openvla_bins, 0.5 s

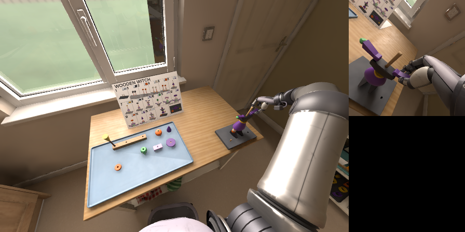R 436 -27 633, -11 69 72, -34 -70 62, 9, tips 12 28 104, 20 48 106, 5 50 106, -8 36 47. Base. Head -7 49. Camera 658, 0 -66 -75

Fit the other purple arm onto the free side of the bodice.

128 127 127 128 128 128 38 127 118 131 129 135 130 128 134 130 128 128 128 128 128 128 128 128
